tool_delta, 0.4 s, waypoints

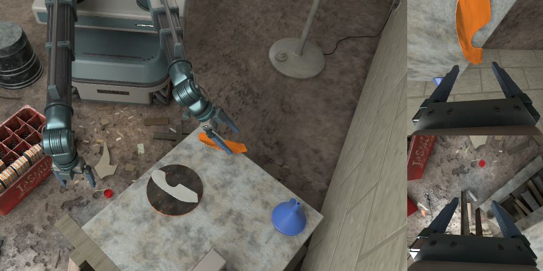R -334 1080 529, 0 100 0, 100 0 -5, 80. L 151 1019 668, 64 75 -18, 28 0 96, 80. Camera 1386, 5 83 56, 100 -6 0

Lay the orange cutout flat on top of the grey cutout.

R500500500500500500500 L518496516500520500500
